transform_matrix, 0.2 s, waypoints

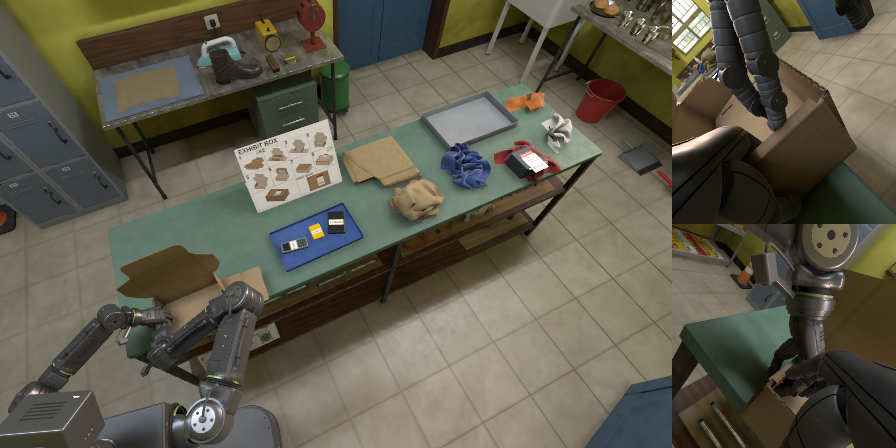R 391 0 899, 7 3 -100, 92 40 7, 81, tips 13 -11 103, 20 94 102, 4 90 106, -11 91 102, -24 88 86. L 481 34 838, 0 0 -100, -11 99 0, 6, tips 12 -33 103, 17 -51 104, 4 -52 104, -10 -51 101, -23 -52 91. Base. Camera -70 -502 2177, 51 -12 -85, -25 -97 -1
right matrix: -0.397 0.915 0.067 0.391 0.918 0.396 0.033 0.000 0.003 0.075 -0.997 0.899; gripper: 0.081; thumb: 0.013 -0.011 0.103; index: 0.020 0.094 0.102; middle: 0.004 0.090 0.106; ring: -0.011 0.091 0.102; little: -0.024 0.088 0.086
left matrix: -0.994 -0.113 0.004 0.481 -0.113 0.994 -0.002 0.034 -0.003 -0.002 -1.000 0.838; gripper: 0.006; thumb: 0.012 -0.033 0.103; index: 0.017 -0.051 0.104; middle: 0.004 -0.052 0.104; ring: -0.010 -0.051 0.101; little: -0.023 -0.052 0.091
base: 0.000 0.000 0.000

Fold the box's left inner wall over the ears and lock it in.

right matrix: -0.387 0.921 0.031 0.393 0.922 0.387 0.009 -0.002 -0.003 0.033 -0.999 0.890; gripper: 0.080; thumb: 0.012 -0.011 0.104; index: 0.018 0.086 0.106
left matrix: -0.994 -0.112 0.001 0.481 -0.112 0.994 -0.002 0.034 -0.001 -0.002 -1.000 0.836; gripper: 0.000; thumb: 0.014 -0.044 0.099; index: 0.018 -0.045 0.102; middle: 0.003 -0.051 0.104; little: -0.023 -0.051 0.091
